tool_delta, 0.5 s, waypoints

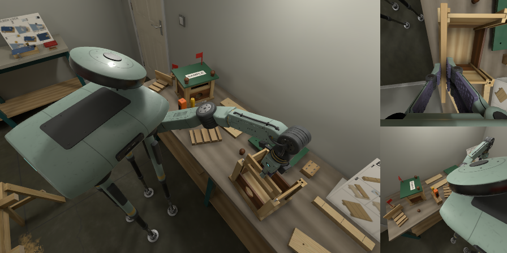R 304 671 317, -2 100 4, 88 0 48, 9. Base. Camera 957, 0 76 65, 100 0 0

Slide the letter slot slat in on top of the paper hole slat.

R500500506500496500497 B500500500
